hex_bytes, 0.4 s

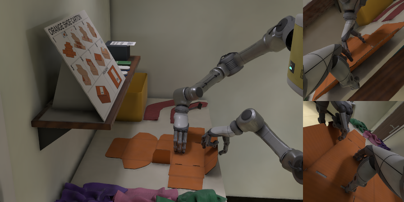R 152 786 1515, -3 100 -2, -13 -3 -99, 99, tips 9 -7 134, 25 109 135, 6 108 135, -11 109 131. L 278 767 1432, -21 97 7, 92 22 -31, 39, tips 13 -13 128, 16 -89 129, 7 -47 80, -10 -44 71. Base. Camera 803, 0 35 94, 100 -1 0

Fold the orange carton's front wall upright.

8008008008008008003088008008008008008008008008008008008007FA7C7793800800800A05800800800800800800800800800800800800800800800
